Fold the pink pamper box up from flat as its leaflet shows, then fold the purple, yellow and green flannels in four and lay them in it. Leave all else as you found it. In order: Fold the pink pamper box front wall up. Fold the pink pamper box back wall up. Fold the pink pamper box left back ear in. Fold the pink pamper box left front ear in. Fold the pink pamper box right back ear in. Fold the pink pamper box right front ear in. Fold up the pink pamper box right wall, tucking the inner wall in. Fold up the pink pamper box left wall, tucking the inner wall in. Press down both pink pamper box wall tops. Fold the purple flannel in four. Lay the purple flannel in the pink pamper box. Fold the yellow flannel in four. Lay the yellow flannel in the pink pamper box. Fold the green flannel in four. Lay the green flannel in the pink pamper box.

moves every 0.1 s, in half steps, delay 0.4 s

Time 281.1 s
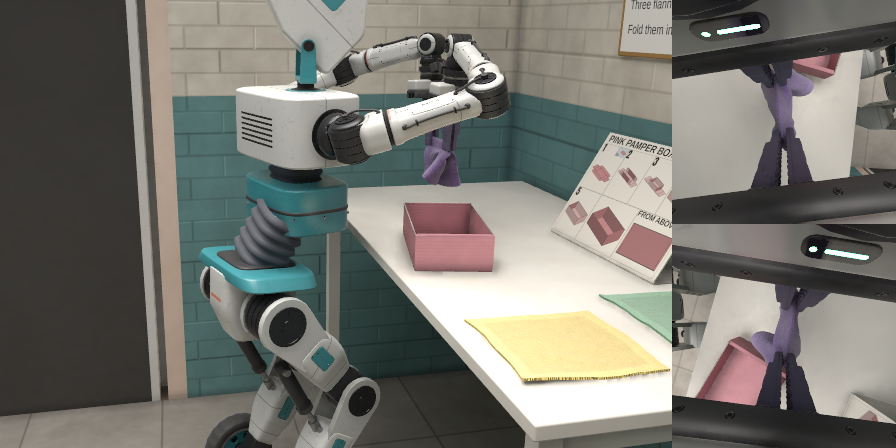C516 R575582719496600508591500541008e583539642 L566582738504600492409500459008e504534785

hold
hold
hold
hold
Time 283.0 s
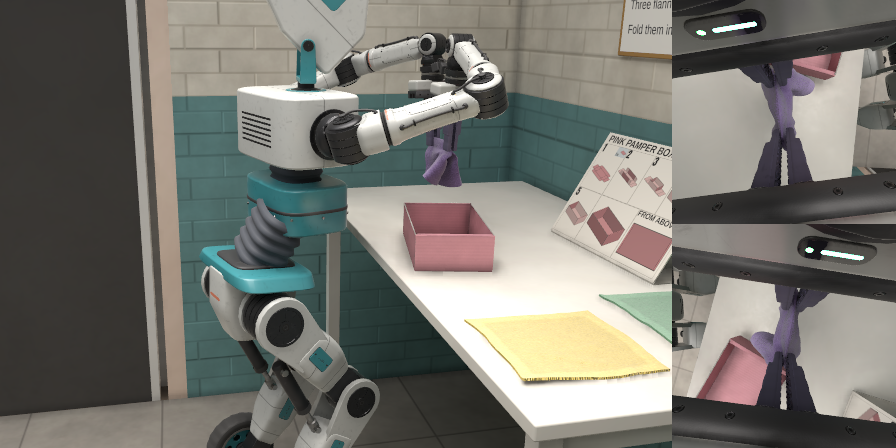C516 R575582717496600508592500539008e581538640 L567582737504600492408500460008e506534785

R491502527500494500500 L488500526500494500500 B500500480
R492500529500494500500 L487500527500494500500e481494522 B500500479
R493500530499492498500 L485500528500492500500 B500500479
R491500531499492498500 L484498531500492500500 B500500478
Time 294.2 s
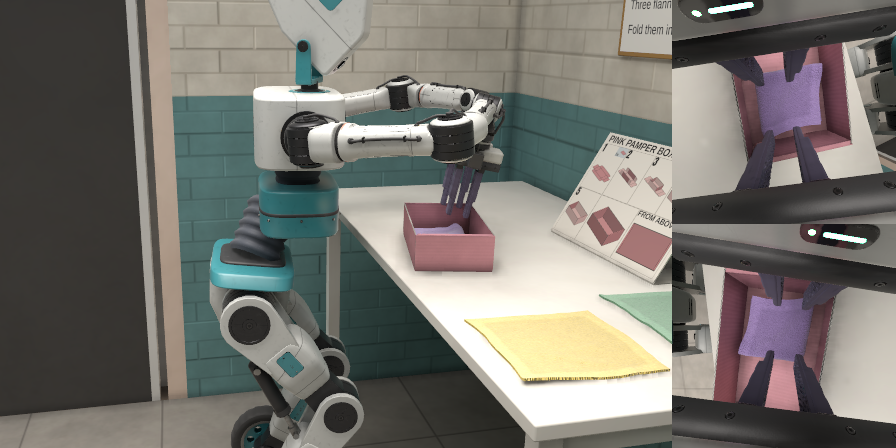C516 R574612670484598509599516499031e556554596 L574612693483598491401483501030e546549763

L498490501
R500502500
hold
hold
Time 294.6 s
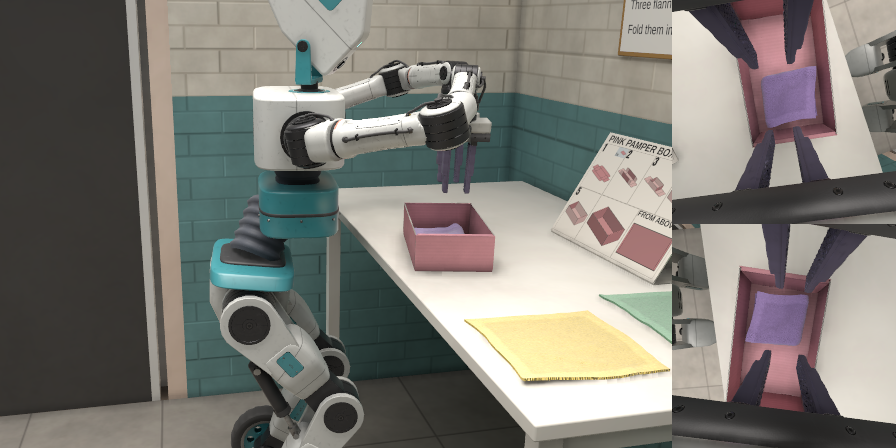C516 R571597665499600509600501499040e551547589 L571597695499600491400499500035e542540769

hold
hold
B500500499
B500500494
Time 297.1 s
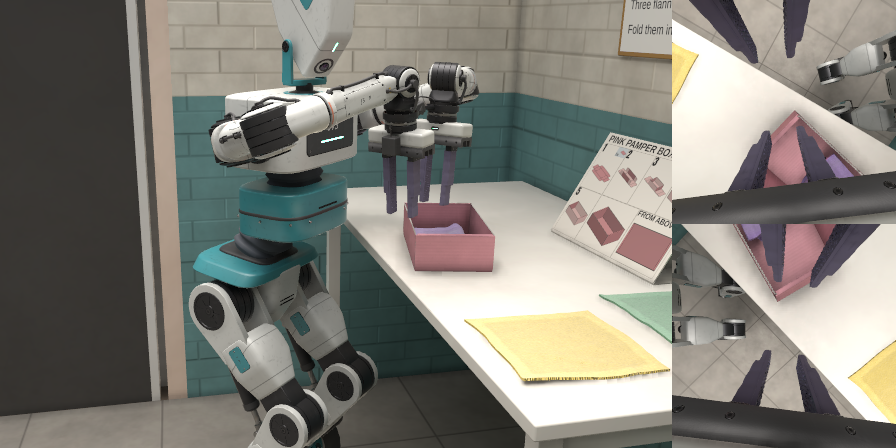C516 R529596599506600507574500433040e463547556 L550596622494600494426500567040e578539696

B500500419
B500500420
B500500422
B500500424
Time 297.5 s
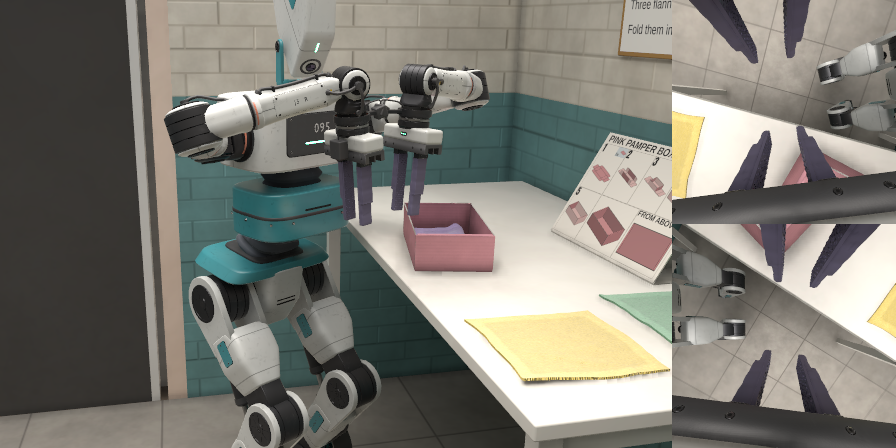C516 R508596587507600505557500418040e438547559 L533596605493600496443500582040e578539674

B500500427
B500500430
B500500434
B500500438
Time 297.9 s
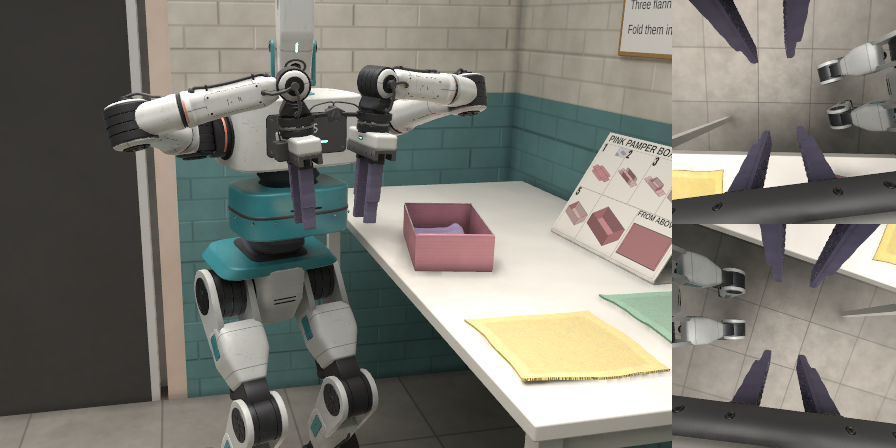C516 R479596580509600503532500405040e401547574 L509596589492600498468500595040e569539641

B500500442
L502500499 B500500447
B500500452
R502500499 B500500457
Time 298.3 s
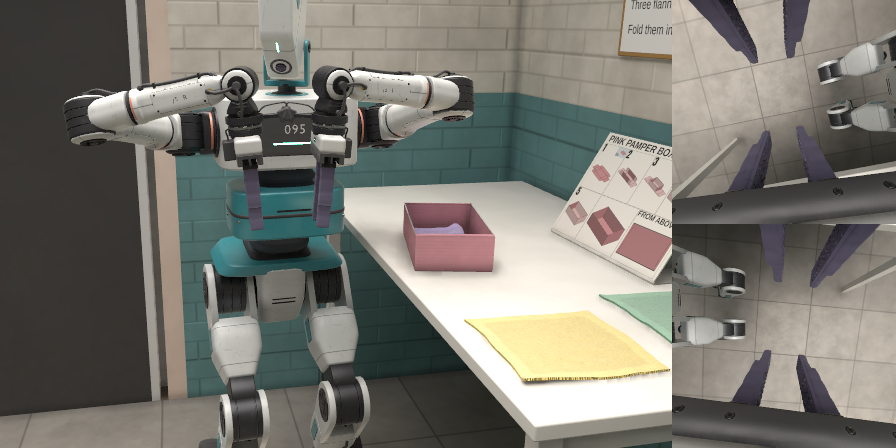C516 R460596579509600501514500401040e384547586 L490596583492600499486500599040e561539625

B500500462
B500500469
L501500502 B500500475
B500500481
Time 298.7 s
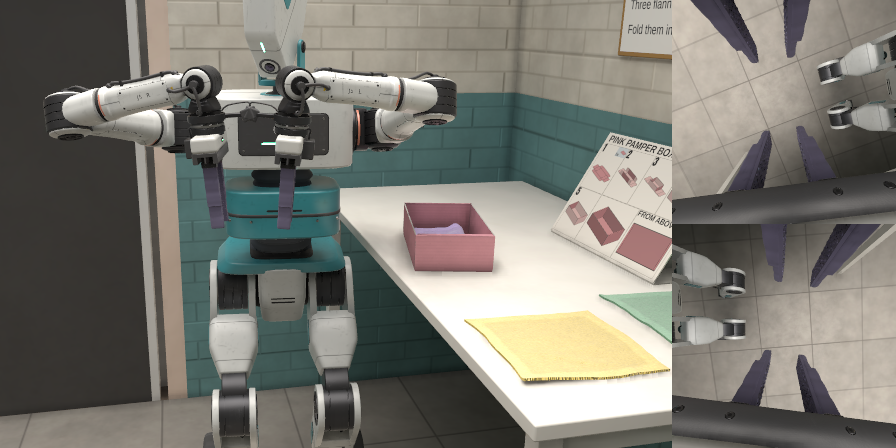C516 R443596581509600500498500400040e368547601 L474596581492600500502500600040e549539610

L502500499 B500500487
R502500499 L502500499 B500500493
B502500498
B508500500
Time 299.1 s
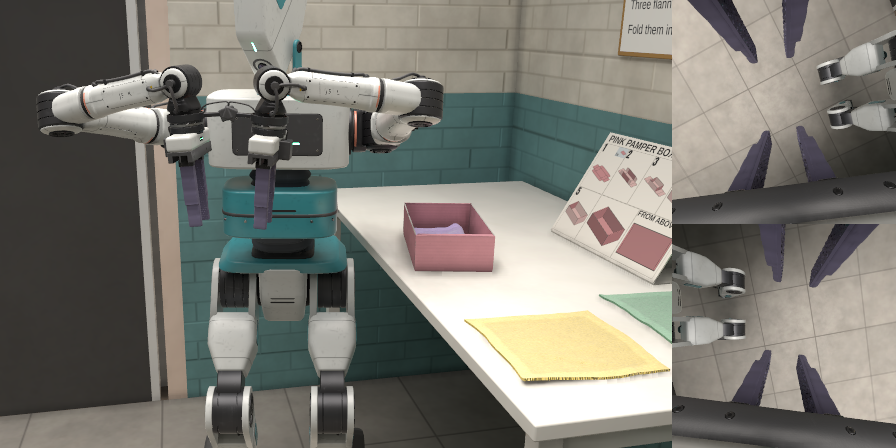C516 R433596584509600499489500401040e360547611 L464596581492600501511500599040e541539602

B518500500
B528500500
B536500500
B543500500
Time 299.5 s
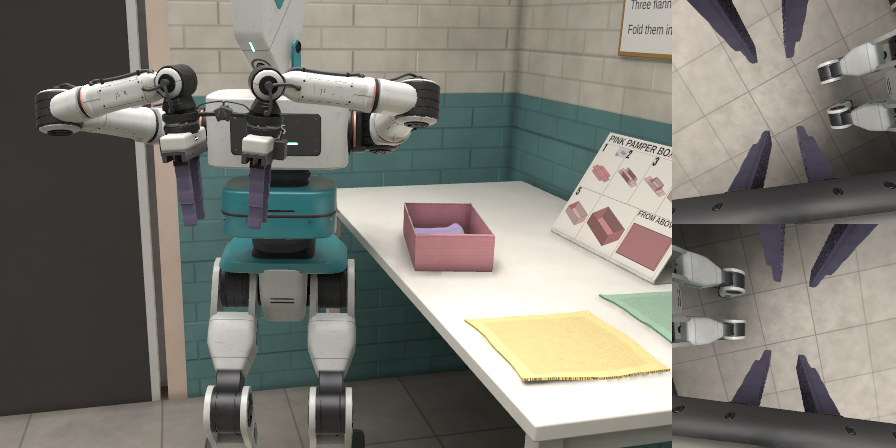C516 R432596584509600499487500401040e359547614 L462596580492600501513500599040e539539600

B550500500
B556500500
B561500500
B565500500
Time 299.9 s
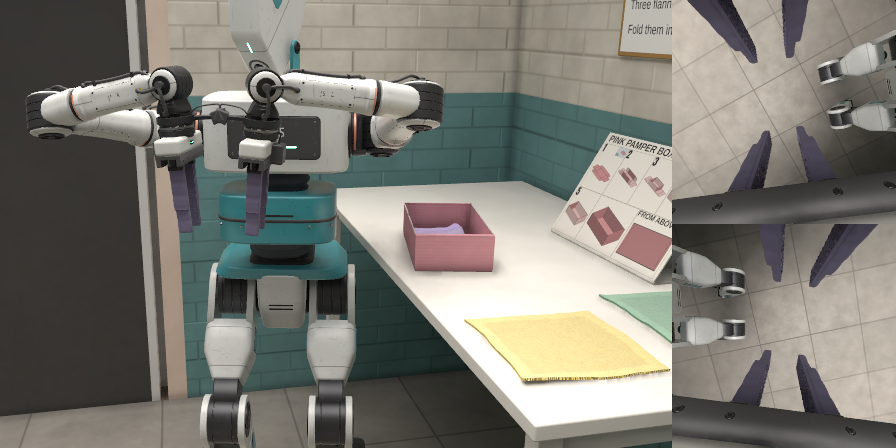C516 R432596570509600499487500401040e359547602 L462596567492600501513500599040e540539589

R500500500 B567500499
B567500499
B566500500
B565500500
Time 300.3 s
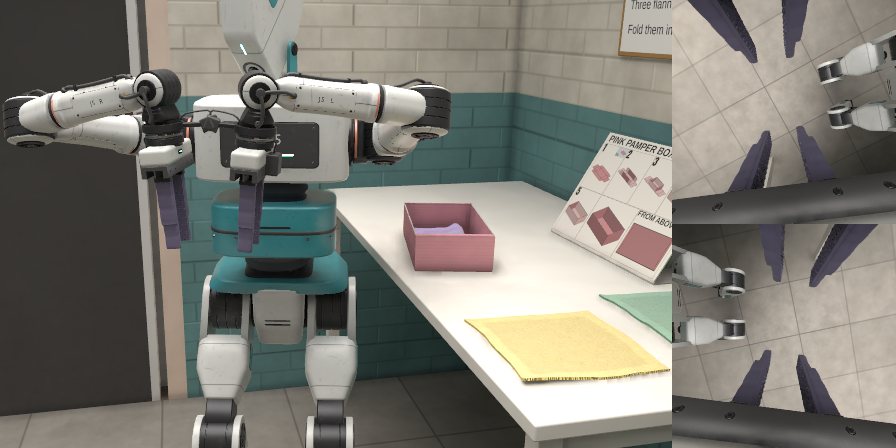C516 R431596545509600499487500401040e359547578 L462596541492600501513500599040e539539564

B562500500
B558500500
B552500500
B546500500
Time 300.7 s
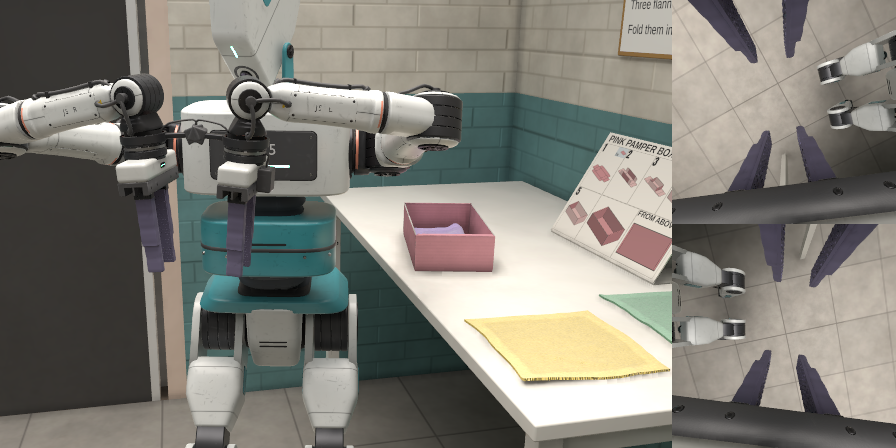C516 R431596511509600499487500401040e358547541 L462596507492600501513500599040e539539527

B539500500
B531500500
B522500500
B512500500
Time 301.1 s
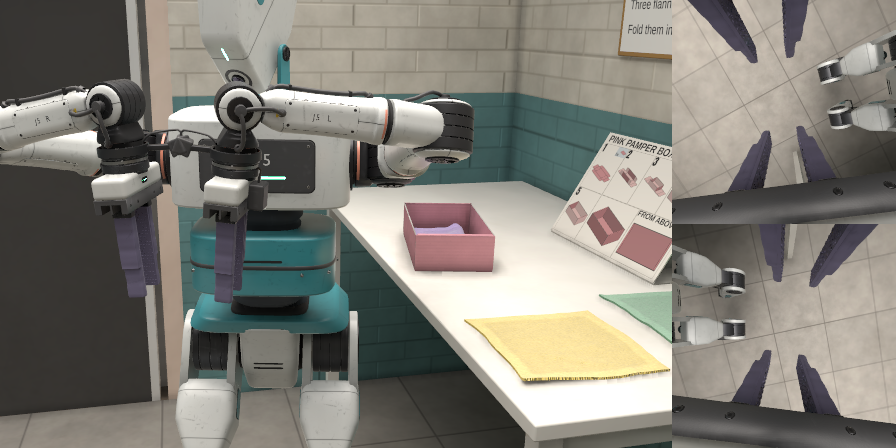C516 R431596490509600499487500401040e358547522 L462596486492600501513500599040e539539508

hold
B500500503
B500500509
B502500515
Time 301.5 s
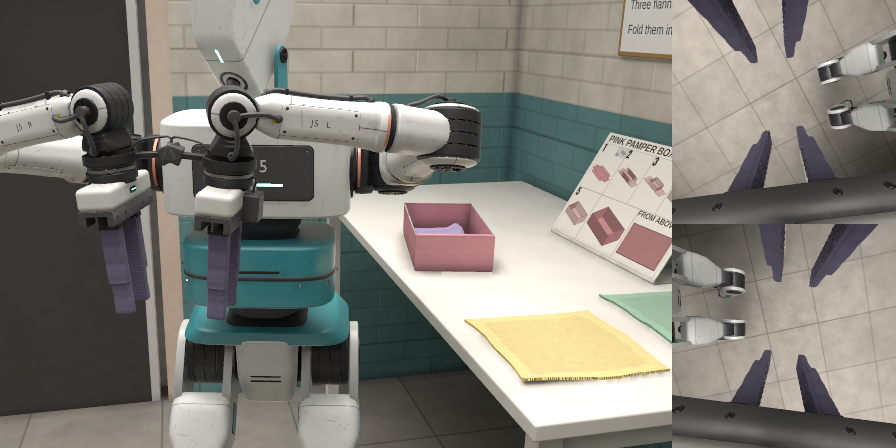C516 R431596477509600499487500401040e358547508 L462596473492600501513500599040e539539494

B502500520
B502500525
B503500530
R502500499 L502500499 B503500535
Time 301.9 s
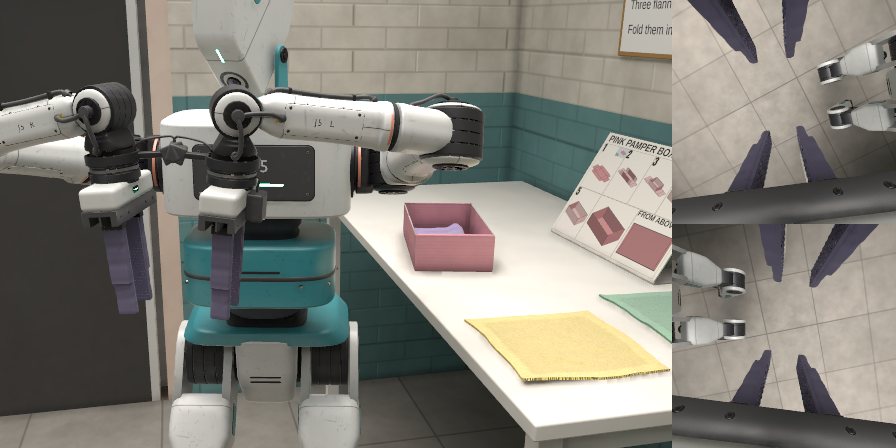C516 R433596476509600499489500401040e359547505 L463596473492600501511500599040e540539494

L502500499 B503500541
R501500502500498500500 B504500546
R501500502 B504500550
B504500553
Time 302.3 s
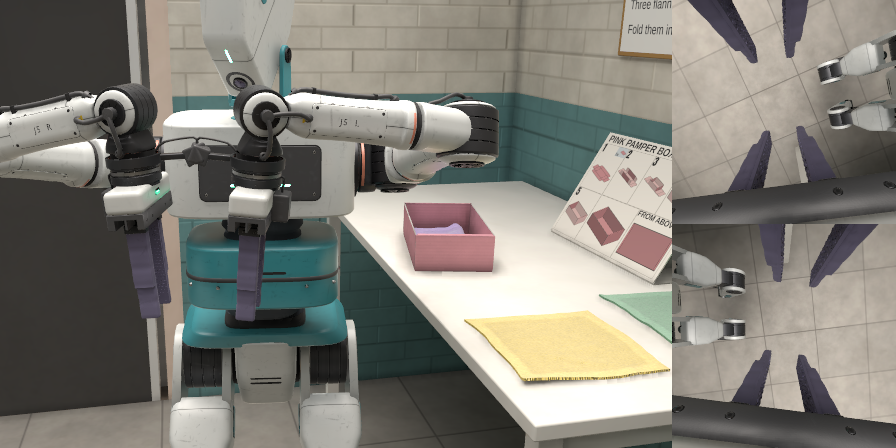C516 R441596473509600500497500400040e365547497 L472596472492600500503500600040e546539499

B505500558
L501500502 B505501562
R502500499 B505501565
B505500569
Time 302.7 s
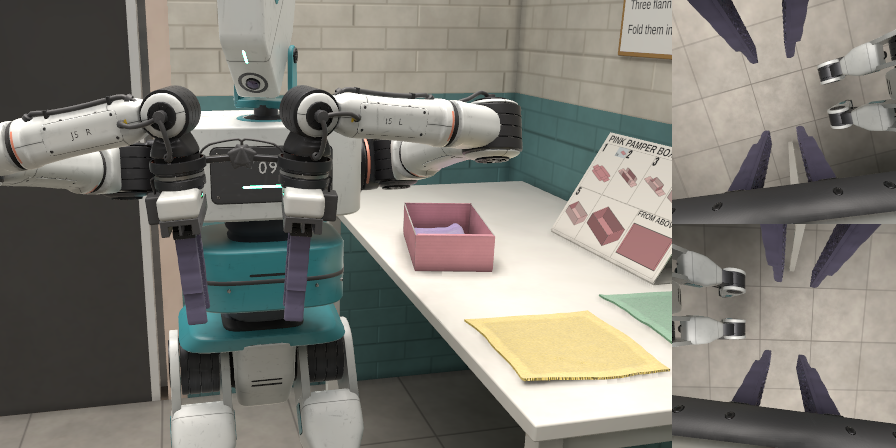C516 R457596469509600501513500401040e377547482 L488596473492600499488500599040e557539509

L500500500 B506500572
B506500574
B506501577
B506501579
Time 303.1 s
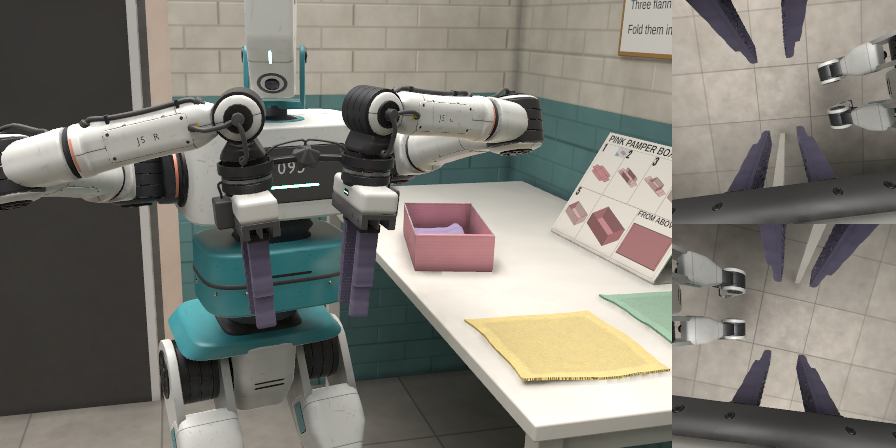C516 R479596467508600503532500405040e398547465 L509596477492600497469500595040e569539525

B506500580
B506500582
B507500583
B507501584
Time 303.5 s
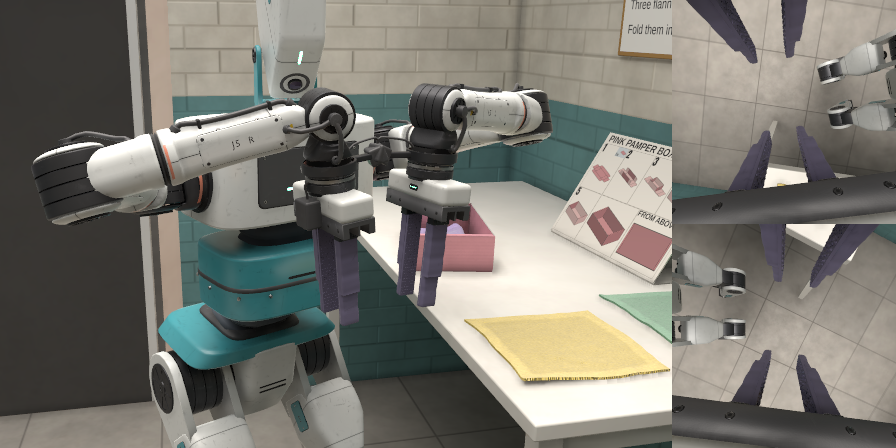C516 R505596471507600505553500415040e426547449 L531596487493600496448500585040e578539548

B507501584
B506501584
B506500583
B506500582
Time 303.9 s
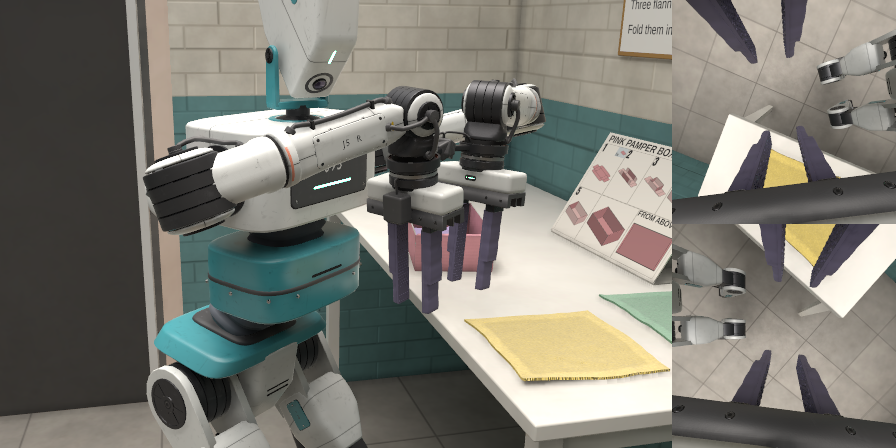C516 R535596483506600507575500434040e469547440 L555596506494600494425500567040e583539581

B506500581
B506501580
B507501578
B506500576
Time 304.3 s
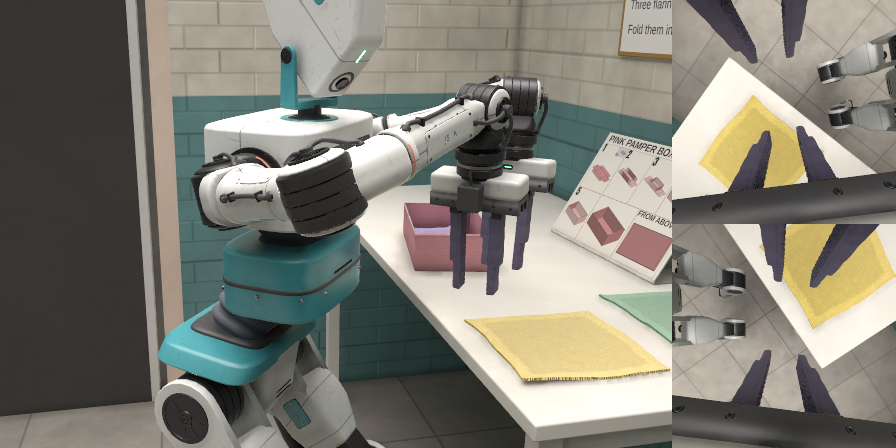C516 R557596501504600508589500455040e505547443 L571596529496600492411500545040e578539608

B506500573
B505500570
B505501567
B505501564
